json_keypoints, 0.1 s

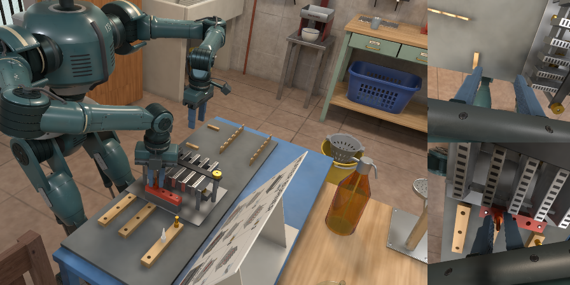R 444 -127 92, -1 0 -100, 87 50 -1, 17. L 423 118 168, 0 0 -100, 0 -100 0, 50. Base. Camera 901 -760 759, -35 75 -56, 87 48 10
{"right": {"points": [445.2, -126.7, 211.6, 428.4, -136.1, 91.8, 460.2, -117.8, 91.5]}, "left": {"points": [423.0, 118.1, 287.7, 422.9, 83.4, 167.7, 423.0, 153.1, 167.8]}, "base": [0.0, 0.0, 0.000]}

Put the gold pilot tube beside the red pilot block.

{"right": {"points": [449.8, -130.1, 245.6, 434.4, -139.8, 125.6, 465.4, -120.1, 125.6]}, "left": {"points": [422.6, 118.1, 288.1, 422.6, 83.4, 168.1, 422.7, 153.1, 168.1]}, "base": [-0.1, 0.0, 0.000]}
